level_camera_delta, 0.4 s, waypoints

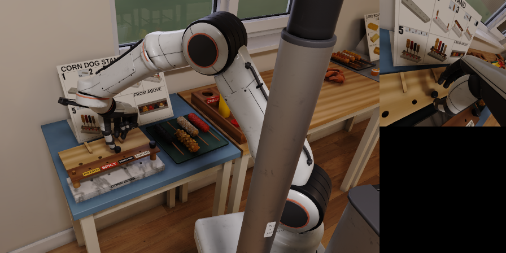R -235 668 885, 0 100 0, 24 0 97, 42, tips 21 35 177, 34 98 178, 9 98 178, -14 57 94, -30 56 84. Base. Camera 749, 2 56 83, 100 -4 0

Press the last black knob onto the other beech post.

R500535500501500500499t500500500i500500500m500499500r500500500l500500500 B500500500
